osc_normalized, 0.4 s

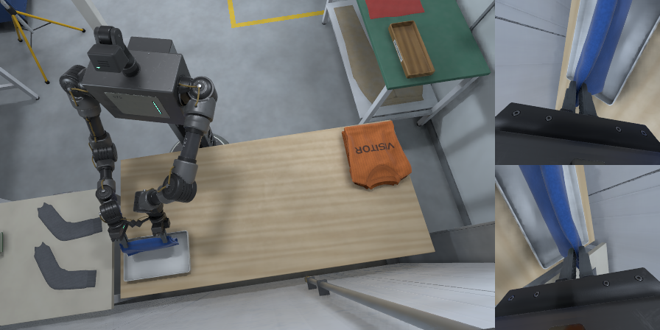R 667 -91 169, 64 18 -75, 72 20 66, 7. L 618 91 168, 64 18 -75, -72 -21 -66, 8. Base. Camera 666 567 1590, -31 -9 -95, -14 99 -5

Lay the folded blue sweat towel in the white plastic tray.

[0.249, 0.069, -0.023, 0.009, -0.042, 0.001, 1.00, 0.247, 0.072, -0.024, 0.009, -0.047, -0.003, 0.93, 0.000, 0.000, 0.000]
